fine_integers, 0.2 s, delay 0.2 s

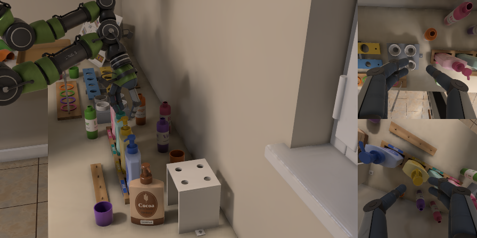R 595 -61 228, -2 4 -100, -53 85 4, 45, tips 0 -32 145, 12 30 147, -12 30 147. L 620 317 241, 10 0 -100, -6 -100 -1, 35, tips 0 27 145, 12 -26 146, -12 -26 147. Base. Camera 431 -1274 812, 24 86 -45, 96 -27 0
59460,-6097,22802,8644,-30107,-693,4473,0,-3154,14517,1151,3035,14674,-1152,3023,14674,61959,31729,24130,-31324,915,-1546,3543,0,2673,14544,1152,-2587,14648,-1152,-2574,14685,0,0,0

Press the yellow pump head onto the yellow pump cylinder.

62328,-1283,25930,6209,-30718,-694,4503,0,-3114,14524,1152,3109,14663,-1151,3071,14666,61995,31762,24088,-31328,915,-1543,3548,0,2644,14479,1151,-2637,14638,-1152,-2584,14679,-17,-6,-2
